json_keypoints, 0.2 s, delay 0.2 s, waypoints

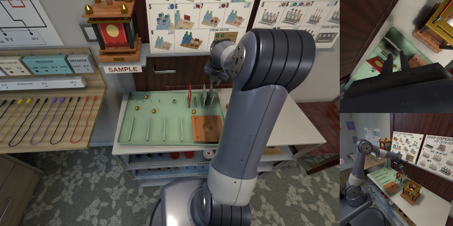R 592 -117 201, 28 -21 -94, -59 -81 0, 21. Base. Camera 17 149 691, 62 -4 -78, -6 -100 0
{"arm": {"points": [558.7, -92.6, 314.0, 604.1, -100.6, 201.3, 580.1, -133.8, 201.4]}, "base": [0.0, 0.0, 0.000]}

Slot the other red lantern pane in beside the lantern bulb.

{"arm": {"points": [576.3, -45.3, 304.1, 621.9, -39.0, 191.4, 608.9, -77.8, 191.4]}, "base": [-0.1, -0.8, 0.000]}
